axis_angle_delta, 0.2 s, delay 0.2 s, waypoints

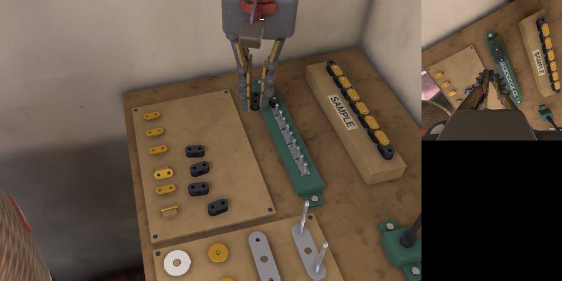R 575 -72 840, 0 1 -100, 67 -74 -1, 14. Base. Camera 249 -407 1281, 37 53 -76, 78 -62 -6

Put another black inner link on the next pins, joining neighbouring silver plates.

position: 3.7 -1.8 -1.1; rotation: -0.01 -0.02 1.00 21.7; gripper: 1.0
base: 0.0 0.0 0.0
